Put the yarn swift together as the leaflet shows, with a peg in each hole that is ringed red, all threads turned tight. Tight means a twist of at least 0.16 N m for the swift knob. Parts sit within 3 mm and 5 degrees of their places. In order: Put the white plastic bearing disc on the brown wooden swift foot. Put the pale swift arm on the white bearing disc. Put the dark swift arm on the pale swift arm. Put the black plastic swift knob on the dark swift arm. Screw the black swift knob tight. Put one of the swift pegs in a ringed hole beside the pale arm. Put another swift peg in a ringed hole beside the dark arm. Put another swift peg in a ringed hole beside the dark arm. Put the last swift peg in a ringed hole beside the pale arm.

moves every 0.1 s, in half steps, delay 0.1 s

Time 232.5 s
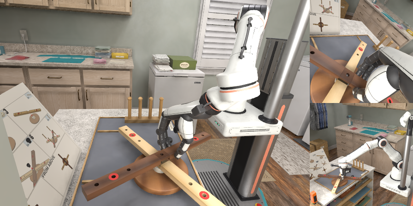C523 R517595374492600497435497576030t522540676i534591678m509591678r486560580l469559572e588492441

R502506503
R502504503
R502502503
R501500502500498500500
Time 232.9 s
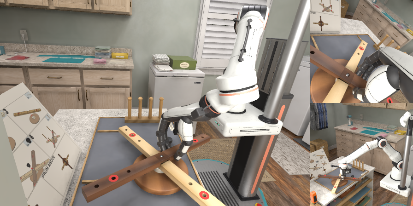C523 R517597374492600497435497576030t522540676i534591678m509591678r486560580l469559572e588492440

R502500499500496500500
R501500497501494502500
R501500497503494501500
R500496500504500499500
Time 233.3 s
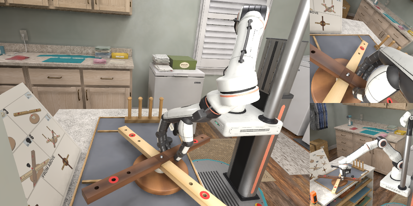C523 R517598373492600498433496574030t522540676i534592678m509591678r486560580l469559572e588492440

R501494502507508500500
hold
R501498502
hold
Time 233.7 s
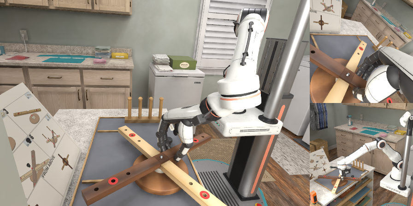C523 R517598373492600502435493576030t522540676i534591678m509591678r486560580l469559572e587495437

hold
R501500502
R501504502
R499506503
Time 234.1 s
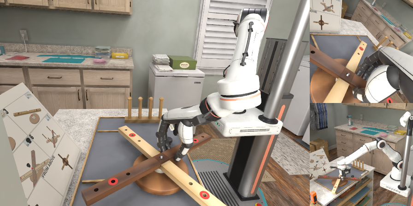C523 R517598373492600502435493576030t522540676i534591678m509591678r486560580l469559572e587495437

R501504504
R502500503
hold
hold
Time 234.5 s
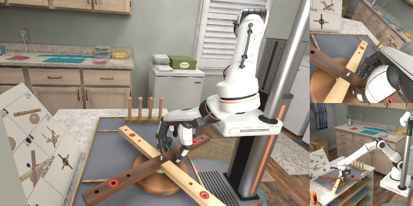C523 R517599373492600502435493576030t522540676i534591678m509591678r486560580l469559572e587495437

R501498502500502500500t503524493i498488496m499488496r500501499
Rt501508498i499496499m500496499r500501500
Rt500499500i500501500m500501500r500499500
Rt500499500i500501500r500499500
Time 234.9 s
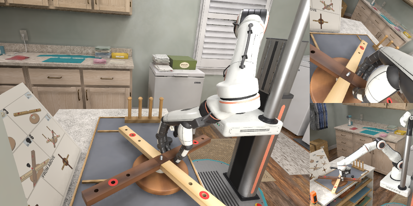C523 R517599373492600502436493576031t522539676i534592678m509591678r486561579l469559572e587496437

Rt500499500i500502500m500502500
Rt500499500i500502500m500502500
Rt500495500i500506500m500507500r500500502l500499502
Rt499491500i500508500m500509500r500499505
Rt499494500l501497507
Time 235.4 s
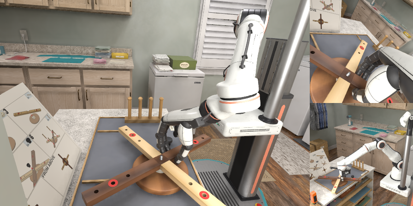C523 R517599373492600502436493576038t522536676i534596678m510595678r486559580l469559572e587495437

Rt499498500r500498509l501498505
Rl502497505
Rt500501500r500499506l501499506
R501496502
